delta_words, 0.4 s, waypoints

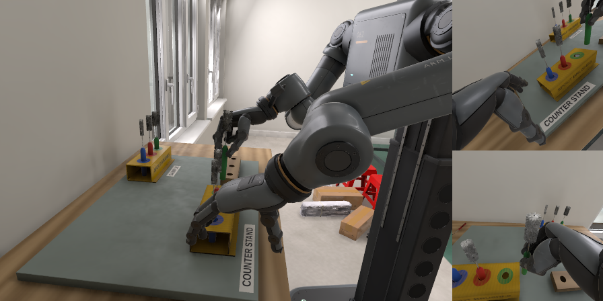R 5 226 672, -31 85 -42, -88 -9 47, 7, tips 17 33 123, 24 56 125, 6 58 124, -13 42 56. L 32 273 386, 0 99 17, 95 5 -31, 96, tips 17 13 122, 30 -110 122, 6 -106 126, -19 -115 118. Base. Camera 390, 1 32 95, 100 -4 0

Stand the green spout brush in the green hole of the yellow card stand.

R left 4 down 6 near 22 ccw 3 tipright 1 close 7t502519494i499491497m500492496r500500500 L right 0t500500500i500496498m500499500r500500500 B500500500
